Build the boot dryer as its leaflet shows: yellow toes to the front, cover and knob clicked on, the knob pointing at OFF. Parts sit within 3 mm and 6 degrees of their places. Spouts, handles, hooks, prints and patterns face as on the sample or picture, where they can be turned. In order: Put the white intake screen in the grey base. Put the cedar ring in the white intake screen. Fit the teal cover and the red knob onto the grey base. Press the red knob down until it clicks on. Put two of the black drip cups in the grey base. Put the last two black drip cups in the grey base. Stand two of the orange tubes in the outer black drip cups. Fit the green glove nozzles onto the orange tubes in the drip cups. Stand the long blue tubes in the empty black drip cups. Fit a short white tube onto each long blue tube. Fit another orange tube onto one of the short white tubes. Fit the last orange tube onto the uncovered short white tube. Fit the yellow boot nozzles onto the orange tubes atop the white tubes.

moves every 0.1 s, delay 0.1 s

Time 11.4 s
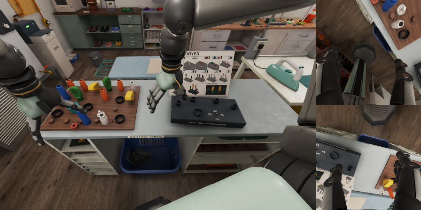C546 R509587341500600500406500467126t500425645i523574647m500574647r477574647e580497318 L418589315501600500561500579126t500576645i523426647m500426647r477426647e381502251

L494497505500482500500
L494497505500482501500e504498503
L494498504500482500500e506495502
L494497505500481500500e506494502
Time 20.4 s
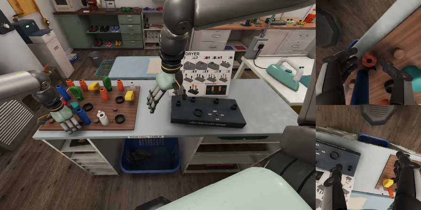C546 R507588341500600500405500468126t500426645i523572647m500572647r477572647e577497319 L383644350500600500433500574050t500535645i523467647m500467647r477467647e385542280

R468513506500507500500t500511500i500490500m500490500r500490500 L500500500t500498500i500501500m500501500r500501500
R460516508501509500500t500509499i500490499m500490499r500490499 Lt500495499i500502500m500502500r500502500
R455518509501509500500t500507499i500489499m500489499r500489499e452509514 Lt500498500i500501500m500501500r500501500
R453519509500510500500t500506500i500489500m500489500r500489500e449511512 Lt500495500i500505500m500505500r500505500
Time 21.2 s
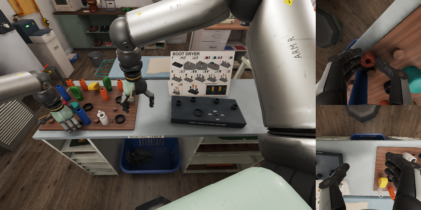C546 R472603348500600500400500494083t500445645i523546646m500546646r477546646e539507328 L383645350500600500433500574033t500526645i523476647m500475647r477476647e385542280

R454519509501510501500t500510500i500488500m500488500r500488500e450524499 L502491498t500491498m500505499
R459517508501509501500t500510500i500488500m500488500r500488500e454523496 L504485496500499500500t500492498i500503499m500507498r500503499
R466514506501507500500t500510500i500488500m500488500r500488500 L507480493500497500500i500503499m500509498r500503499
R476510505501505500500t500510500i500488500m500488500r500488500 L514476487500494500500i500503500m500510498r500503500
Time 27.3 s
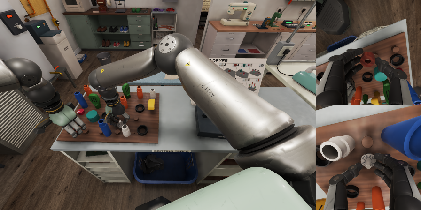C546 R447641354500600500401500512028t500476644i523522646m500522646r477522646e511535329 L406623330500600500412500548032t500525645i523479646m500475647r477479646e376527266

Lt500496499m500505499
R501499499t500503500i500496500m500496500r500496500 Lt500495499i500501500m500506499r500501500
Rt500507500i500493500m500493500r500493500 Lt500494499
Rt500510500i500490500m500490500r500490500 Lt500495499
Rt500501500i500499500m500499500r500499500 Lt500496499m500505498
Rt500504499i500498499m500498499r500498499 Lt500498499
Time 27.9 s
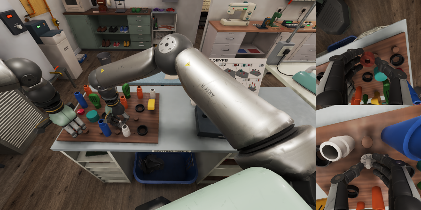C546 R447641354500600500401500513014t500483644i523515646m500515646r477515646e511535329 L406623330500600500412500548031t500523645i523480646m500474648r477480646e376527266

Rt500501500i500498500m500498500r500498500 Li500499500r500499500
Rt500503500i500496500m500496500r500496500 Lm500505499
Rt500503501
Ri500497500m500497500r500497500 Lt500496499i500501500m500506499r500501500
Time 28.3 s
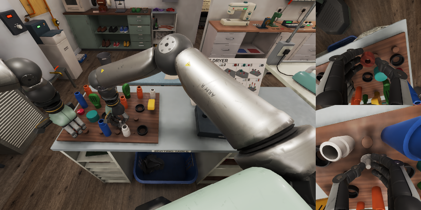C546 R447641354500600500401500512011t500484644i523513646m500513646r477513646e511535329 L406623330500600500412500548032t500524645i523479646m500475647r477479646e376527266

R501495500t500501500i500501500m500499500r500501500 Lt500494499m500507499
R502491500t500503498i500499499m500498499r500499499 L502498500t500493498i500502499r500502499
R503485499500499500500t500507497i500497499m500496498r500497499 L506495501t500494499
R505481498500497500500t500508497m500495498 L512491503t500496499m500506498
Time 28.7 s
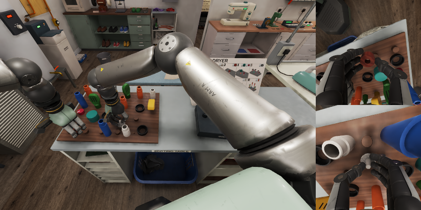C546 R447638354500600500401500512010t500486644i523512646m500513647r477512646e512533329 L406623330500600500412500548031t500523645i523480646m500474647r477480646e377527266

R510478499500493500500i500496499m500494498r500496499 L520485506t500498500i500499501r500499501e513489511
R515477499500490500500m500492498 L527479509i500498501m500506499r500498501e520481514
R520477499500486500500m500491497 L534473512t500499500m500505499e523480516
R523478499499483500500 L537470513e525482517
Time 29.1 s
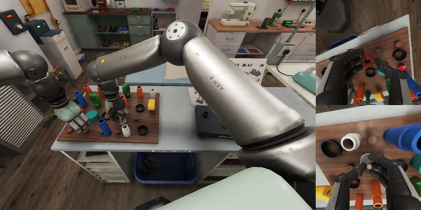C546 R451629354500600501400500500008t500488644i523508645m500514647r477508645e519525330 L415616333500600500412500548032t500524645i523480646m500474647r477480646e384520271

R524480499499482500500i500499500r500499500 L535472512500501499500i500499500r500499500e527479514
R524481499500482500500 L530477511m500504499e526480511
R524480498500482500500 L522483508
R523480498499482500500 L514489504
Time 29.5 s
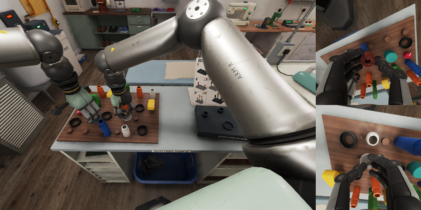C546 R461621353500600501404500474008t500488644i523507645m500514647r477507645e528515330 L428605339500600500413500549032t500524645i523479646m500474647r477479646e393512275

R521482499499484500500 L507494501
R518484499500486500500
R513488499500489500500
R509492499500493500500 L500499499
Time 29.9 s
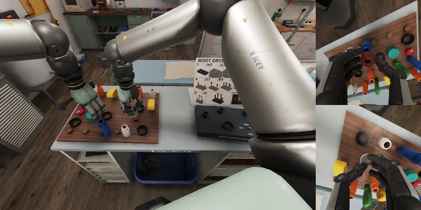C546 R469614353499600500412500452008t500488644i523507645m500514647r477507645e536509329 L430604339500600500413500548032t500524645i523479646m500474647r477479646e394511276

R505496499
hold
R501499499500500499500
hold
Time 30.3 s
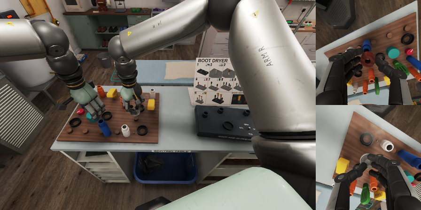C546 R470613353499600500414500448008t500488644i523507645m500514647r477507645e536508328 L430604340501600500413500549032t500524645i523479646m500474647r477479646e394511276

Rm500490496
hold
hold
R500500499
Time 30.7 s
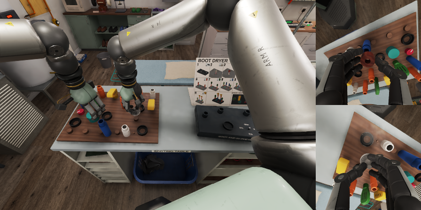C546 R471612353500600500414500448008t500488644i523507645m500514647r477507645e536508328 L430604340501600500413500549032t500524645i523479646m500474647r477479646e394511276

R499500499
hold
hold
hold
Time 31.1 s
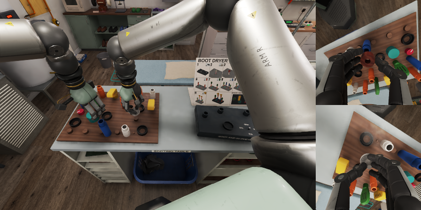C546 R470613353500600500414500448008t500488644i523507645m500514647r477507645e536508328 L430604340501600500413500549032t500524645i523479646m500474647r477479646e394511276

B499498498
B497490493
B493479486
R505499500500500501500 B489467478
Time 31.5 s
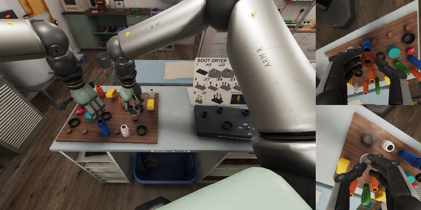C546 R471613353501600500414501448008t500488644i523507645m500514647r477507645e540508328 L431604340501600500413501548032t500524645i523479646m500474647r477479646e398511277

B485457471
B482449465
B480443461
B478440458
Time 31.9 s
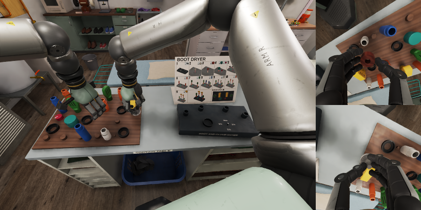C546 R471613354500600500414500448008t500488644i523507645m500514647r477507645e538508328 L431604339501600500413500549032t500524645i523479646m500474647r477479646e396511276

B478439457
B478440458
B479441459
B480444461
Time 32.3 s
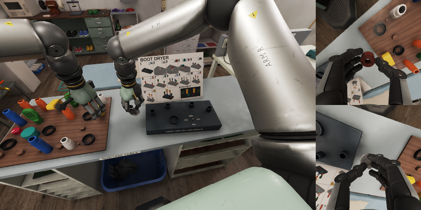C546 R470613353500600500414500448008t500488644i523507645m500514647r477507645e541508328 L430603339501600500413500549032t500524645i523479646m500474647r477479646e398511277

B482451466
B485459472
B489469478
B493480485
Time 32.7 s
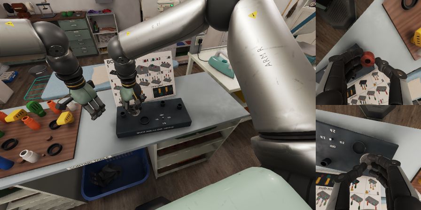C546 R469613353499600500414499448008t500488644i523507645m500514647r477507645e536509328 L430603339500600500413500549032t500524645i523479646m500474647r477479646e394511276

B497491493
hold
hold
Rt500504499m500489496
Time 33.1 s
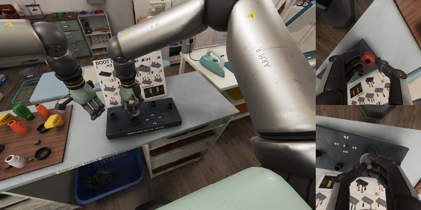C546 R470613354500600500414500448008t500488644i523507645m500514647r477507645e535509329 L430604340501600500413500548032t500524645i523479646m500474647r477479646e394511276

hold
hold
hold
Rt500506498i500499500r500499500
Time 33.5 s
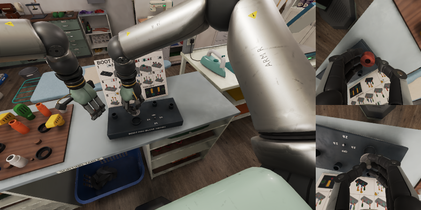C546 R470613353500600500414500448008t500487644i523507645m500513647r477507645e536508329 L430603339501600500413500549032t500524645i523479646m500474647r477479646e394511276

L499500499
hold
hold
hold
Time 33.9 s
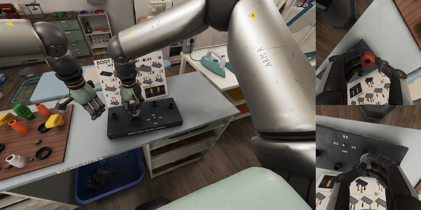C546 R470613354500600500414500448008t500487644i523506645m500513647r477506645e536509328 L430604340501600500413500549032t500524645i523479646m500474647r477479646e394511276

hold
hold
L501499499
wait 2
R500507498498500502500
R499516497496500503500
R500523497495499504500
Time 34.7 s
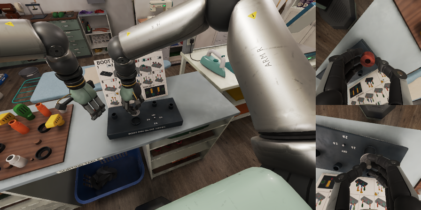C546 R470615353498600498414498448008t500487644i523506645m500513647r477506645e537511331 L430604340501600500413500549032t500524645i523479646m500474647r477479646e394511276

R500524498496499504500
R500523498
R500519498499500501500
R500515498
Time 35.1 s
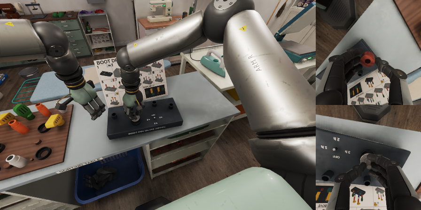C546 R469625352494600493415492448008t500487644i523506645m500513647r477506645e538518334 L430604339501600500413500549032t500524645i523479646m500474647r477479646e394511276

R500511499
R501509499e498512504
R501506499e500513505
R501504499
